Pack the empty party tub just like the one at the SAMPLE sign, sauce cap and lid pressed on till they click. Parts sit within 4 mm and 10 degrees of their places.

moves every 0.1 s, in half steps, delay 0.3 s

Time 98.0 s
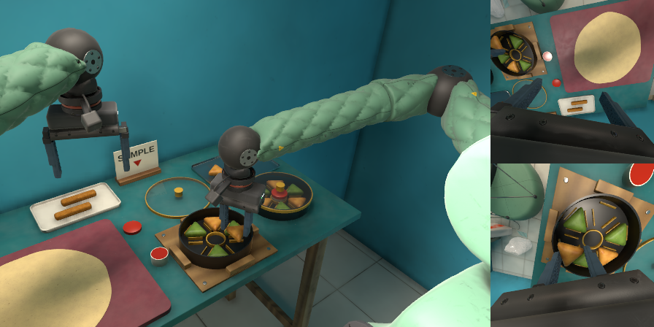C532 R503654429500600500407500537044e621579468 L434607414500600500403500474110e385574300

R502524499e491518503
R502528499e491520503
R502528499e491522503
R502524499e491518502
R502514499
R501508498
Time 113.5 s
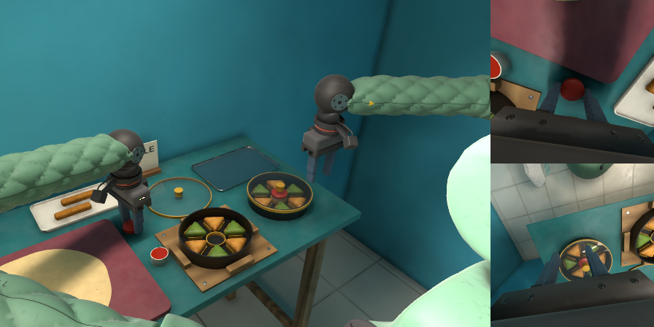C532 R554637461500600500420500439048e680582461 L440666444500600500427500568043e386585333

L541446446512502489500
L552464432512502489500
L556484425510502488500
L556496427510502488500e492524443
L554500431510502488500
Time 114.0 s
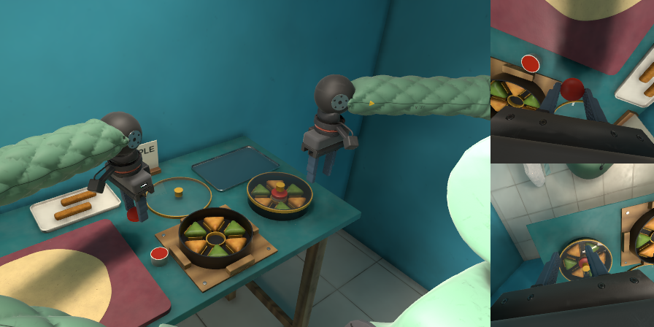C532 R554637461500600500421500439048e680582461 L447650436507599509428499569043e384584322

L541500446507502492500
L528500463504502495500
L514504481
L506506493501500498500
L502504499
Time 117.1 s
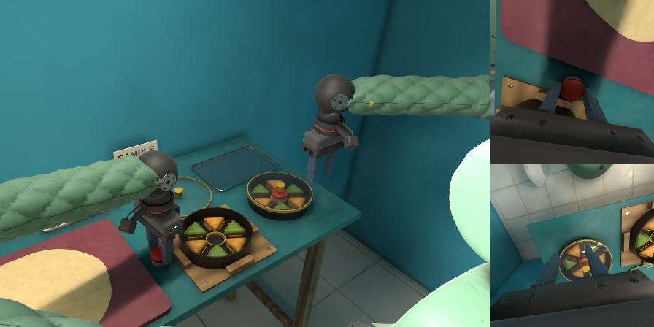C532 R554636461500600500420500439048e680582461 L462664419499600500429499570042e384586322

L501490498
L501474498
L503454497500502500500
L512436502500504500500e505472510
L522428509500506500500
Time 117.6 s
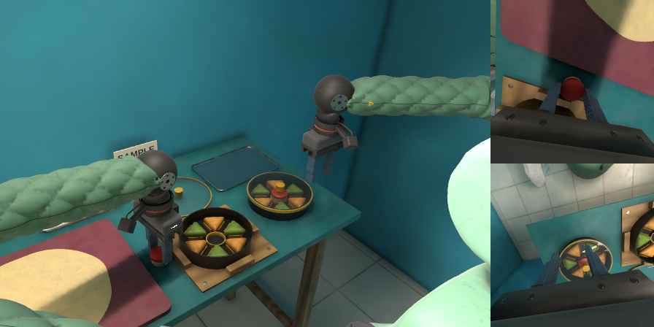C532 R553637461500600500420500439048e680582461 L461664419500600500429500570042e384587322

R502498499 L546438520500508500500
L566458530500508500500
L580480539500510500500e531456599
L584498540500510500500e535462605
L585508538500508500500e536472603
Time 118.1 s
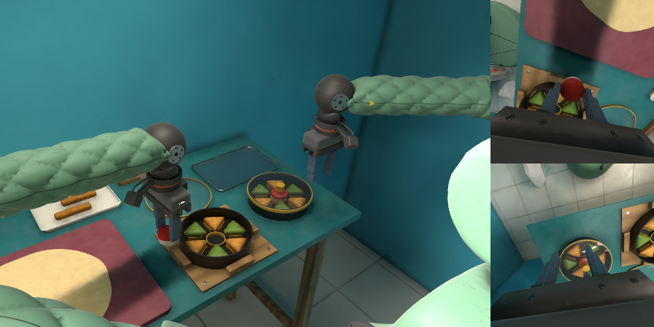C532 R554636461500600500420500439048e680582461 L468649422500600500433500574042e386580325

L578508534501508498500e537482593
L561506527501506498500e532488574
L539504516501504498500e522496551
L521506506
L508506500
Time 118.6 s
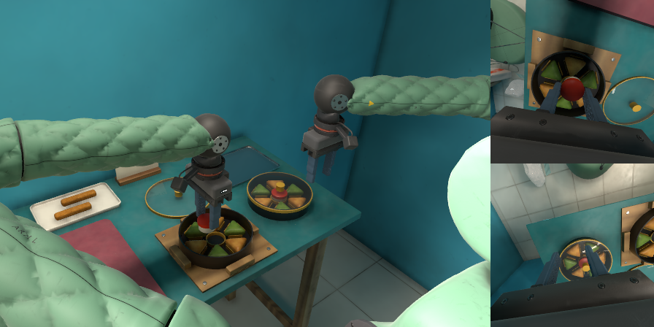C532 R553637461500600500421500439048e680582461 L488650432500600500439500579042e394571349

L501506498
hold
hold
hold
L502506499
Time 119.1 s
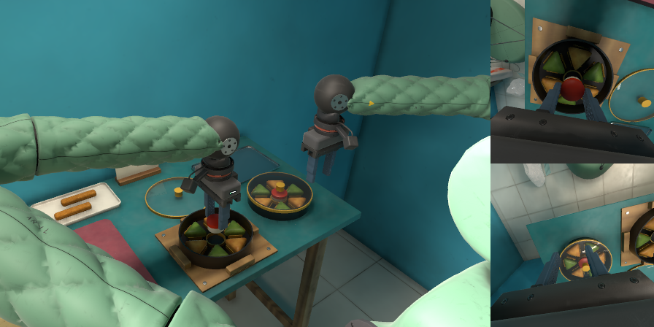C532 R553637461500600500420500439048e680582461 L492652434501600500440500580042e397570355

L502516499
L502526499
L502530501
L501528498
L501522498
L502516499
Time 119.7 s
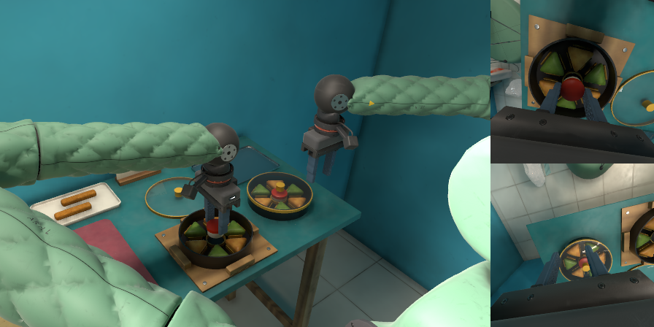C532 R553637461500600500420500439048e680582461 L492656434501600500440501580042e397572356

L502510499e508500515
L502504499e507498512
Le505502510
hold
hold
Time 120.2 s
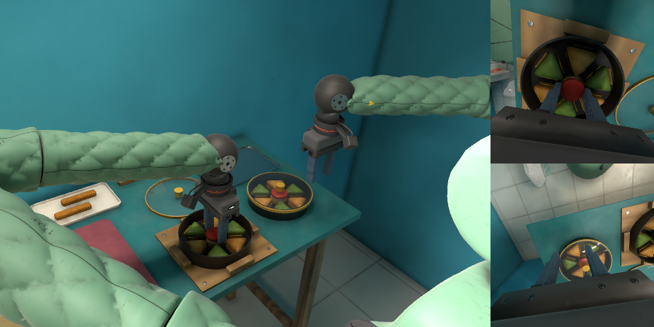C532 R553637461500600500420500439048e680582461 L492662434500600500439501580042e396574357

L502498499499500502510
L502498499499500502508
hold
hold
L501494498
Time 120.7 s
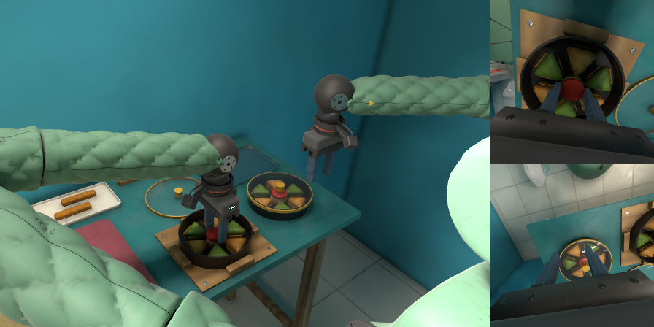C532 R553637461500600500420500439048e680582461 L492662434500600499440500580048e397574358

L501478498
L499462502502498501500
L490454520502488501500
L477458543500474500500
L464472564500466500500e509492517
L456488577500462500500e513496527
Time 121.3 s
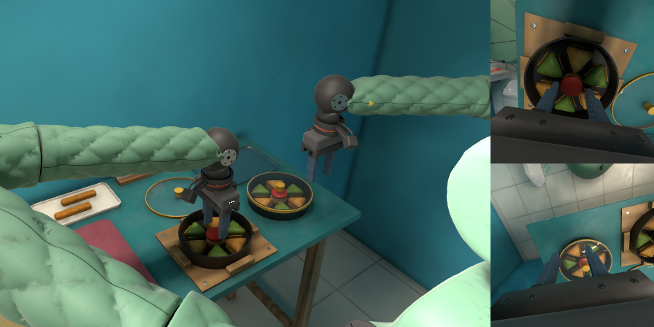C532 R553637461500600500420500439048e680582461 L491657434500600500438500579050e397573357

L452496582500460500500e514500531
L450498581500460500500e516504536
L451500579502462501500e516506536
L453500580502462501500e519506541
L453500580502462501500e522510546
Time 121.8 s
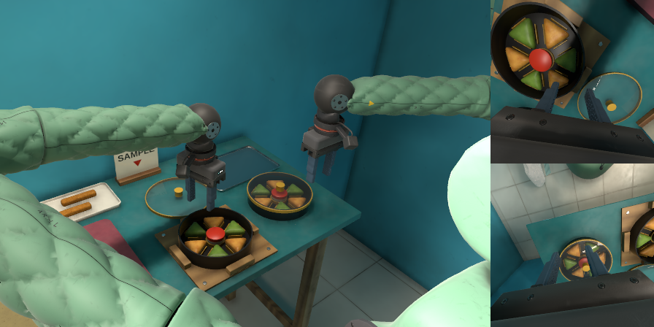C532 R553637461500600500420500439048e680582461 L480653453500600499416501555050e399570359

L453500578501464502500e523506547
L465500560501472502500
L475498541502480501500
L490500518502488501500
L496504505
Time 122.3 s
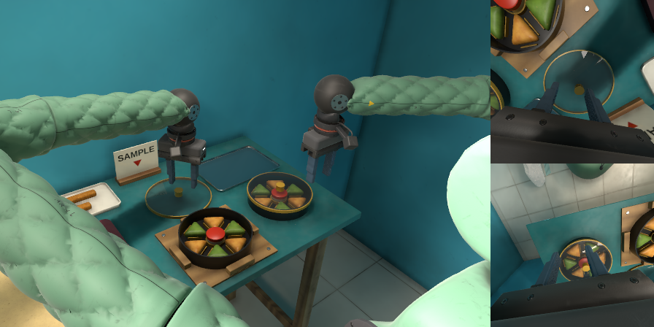C532 R553637461500600500420500439048e680582461 L467654474500600500403500524050e402571367

L502504499500500500500
L502502499
hold
hold
hold
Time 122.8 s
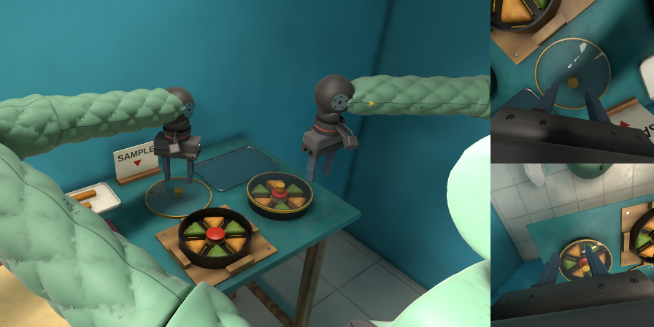C532 R553637461500600500420500439048e680582461 L465655478500600500401500517050e404572370

L501506498500500500496
L499518498
L501534498e507516519
L502544499
L502540499
L501530496
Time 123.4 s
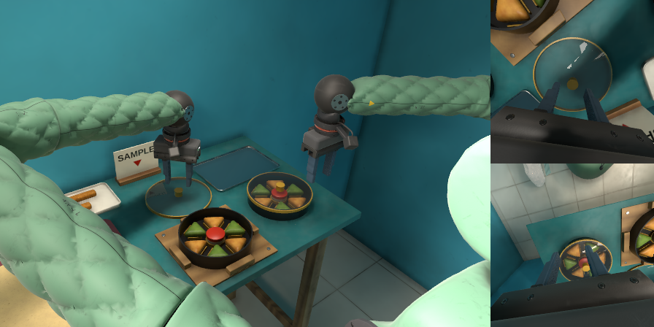C532 R554637461500600500420500439048e680582461 L464658478500600500401500517046e403573370

L501512498
L502500499
hold
hold
L501496498500500500460
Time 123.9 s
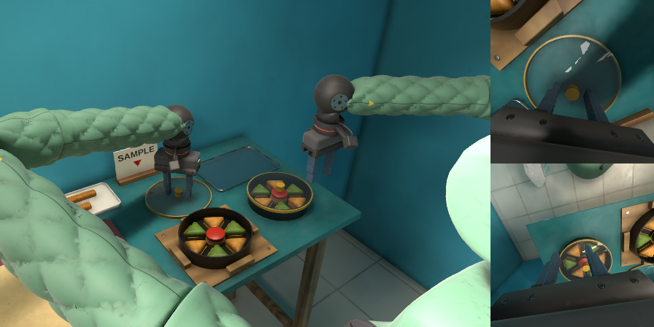C532 R553637461500600500420500439048e680582461 L464666478500600500401500517046e403576372

L501498498500500500460
L502498499502500501460
L502496499501500502477
L502492499
L502476499500500500500
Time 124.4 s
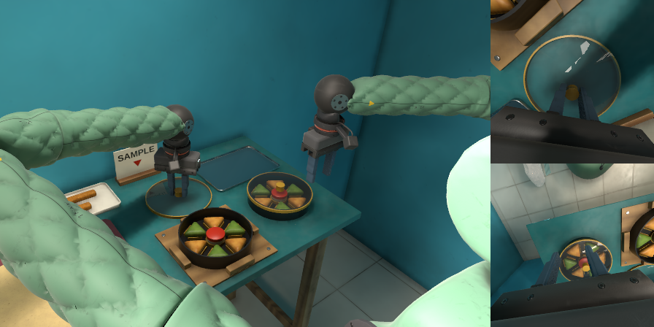C532 R553637461500600500420500439048e680582461 L465666478500600500402500517023e403576372

L502454499e505488504
L504432493e505476497
L512418483e504472493
L524420463502500501500e499474483
L535428446e493476475
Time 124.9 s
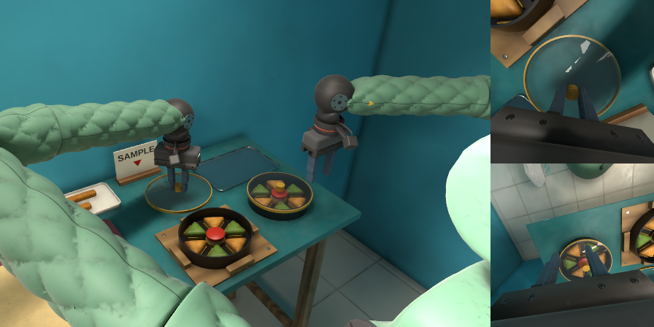C532 R553637461500600500420500439048e680582461 L465660478500600500402500517023e403575371

L542446431502500499500e492482472
L549466421502500499500e488488469
L553484414e489496474
L554492412502500501500e489498476
L554498412e490500478
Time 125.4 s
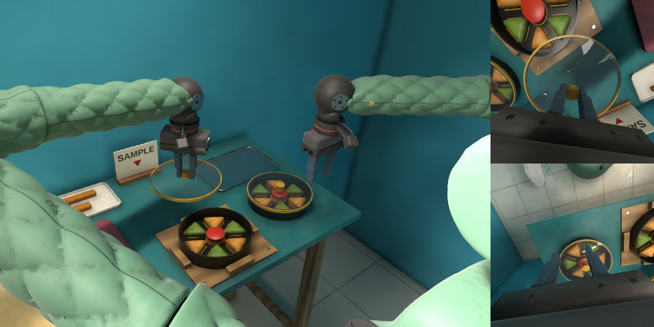C532 R554637461500600500420500439048e680582461 L472643465500600503402500517023e401566362

L554500412502500499500e491502481
L553508416e493506488
L546518424e492506491
L533528445500500500500
L519530470
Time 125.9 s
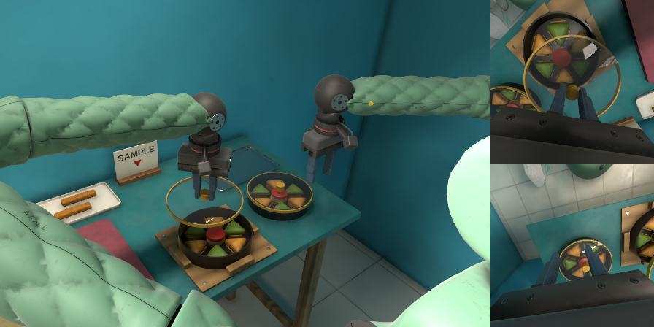C532 R553637461500600500420500439048e680582461 L486643442500600505401499517023e397565353

L507524490
L503514497501500498500
L502504499
hold
hold
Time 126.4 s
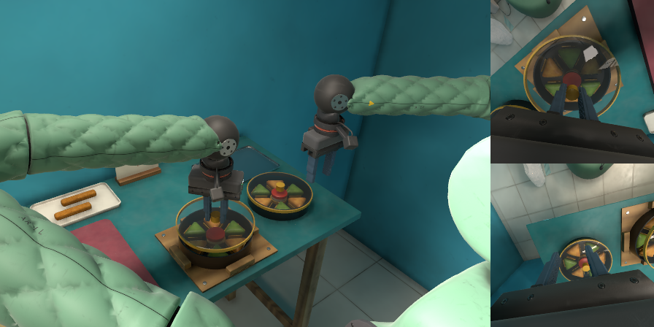C532 R553637461500600500420500439048e680582461 L491650433501600506401500517023e396567351

L502498499
hold
hold
L502500499
L502504499
L502512499
